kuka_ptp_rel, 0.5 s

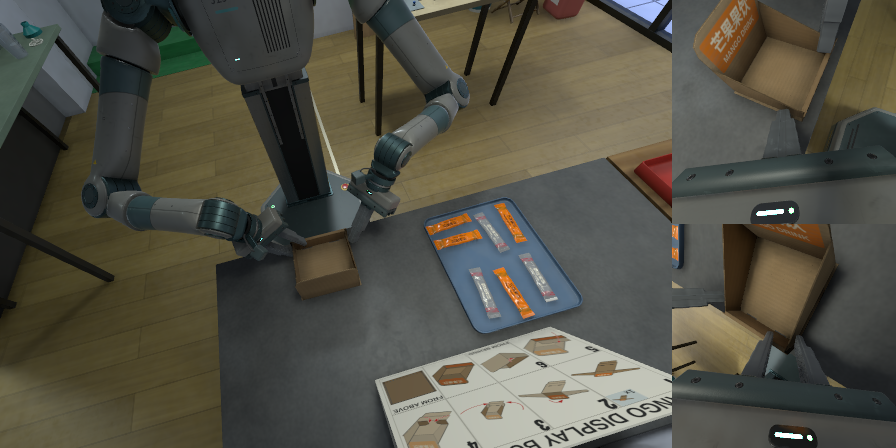R joints 45 32 -60 106 -108 82 47, 517 -59 47, -9 42 -90, 21 -88 -43, 38. L joints 25 37 -44 118 -130 71 -7, 532 102 34, 28 -50 -82, -87 -50 0, 0. Torso joints 755. Base. Camera 929 29 763, -53 4 -85, 25 96 -11

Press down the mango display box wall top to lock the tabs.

R: PTP_REL {A1 0.41, A2 0.33, A3 0.29, A4 0.49, A5 0.53, A6 0.46, A7 0.25}
R: GRIP(37.4)
L: PTP_REL {A1 2.87, A2 11.55, A3 6.42, A4 2.36, A5 15.63, A6 0.25, A7 -6.97}
L: GRIP(15.0)
